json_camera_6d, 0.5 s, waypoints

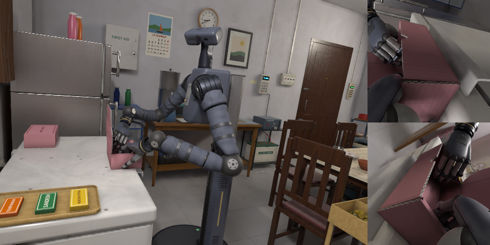R -346 134 1235, -45 89 -7, 38 12 -92, 41, tips 15 21 124, 21 80 126, 4 74 125, -12 73 121, -27 74 109. L -265 192 1053, -67 74 -3, 37 29 -88, 5, tips 12 -38 124, 20 -58 123, 4 -58 125, -12 -60 122, -28 -61 109. Base. Camera 1281, 10 -98 -19
{"right": {"position": [-0.346, 0.134, 1.235], "rotation": [0.807, 0.437, 0.396, 0.384, 0.120, -0.915], "gripper": 0.041, "thumb": [0.015, 0.021, 0.124], "index": [0.021, 0.080, 0.126], "middle": [0.004, 0.074, 0.125], "ring": [-0.012, 0.073, 0.121], "little": [-0.027, 0.074, 0.109]}, "left": {"position": [-0.265, 0.192, 1.053], "rotation": [0.644, 0.602, 0.471, 0.369, 0.295, -0.881], "gripper": 0.005, "thumb": [0.012, -0.038, 0.124], "index": [0.020, -0.058, 0.123], "middle": [0.004, -0.058, 0.125], "ring": [-0.012, -0.060, 0.122], "little": [-0.028, -0.061, 0.109]}, "base": [0.000, 0.000, 0.000]}

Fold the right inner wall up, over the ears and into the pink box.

{"right": {"position": [-0.351, 0.142, 1.244], "rotation": [0.865, 0.308, 0.396, 0.382, 0.107, -0.918], "gripper": 0.037, "thumb": [0.015, 0.027, 0.124], "index": [0.022, 0.080, 0.126], "middle": [0.004, 0.076, 0.125], "ring": [-0.012, 0.072, 0.121], "little": [-0.027, 0.066, 0.109]}, "left": {"position": [-0.268, 0.206, 1.053], "rotation": [0.640, 0.609, 0.469, 0.365, 0.296, -0.883], "gripper": 0.000, "thumb": [0.016, -0.051, 0.119], "index": [0.021, -0.058, 0.124], "middle": [0.004, -0.054, 0.123], "ring": [-0.012, -0.059, 0.120], "little": [-0.027, -0.060, 0.109]}, "base": [0.000, 0.000, 0.001]}
